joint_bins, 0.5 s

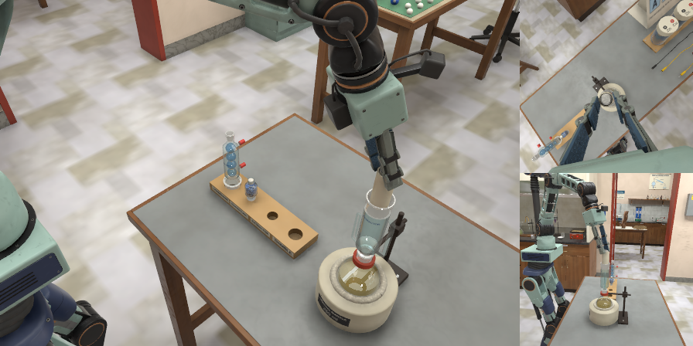R joints 44 26 -2 80 9 53 159, 497 -430 380, 32 -18 -93, -48 -88 0, 32. Torso joints 425. Camera 27 -644 837, 50 51 -70, 72 -70 0

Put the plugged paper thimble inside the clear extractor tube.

128 133 128 144 131 106 123 56 128
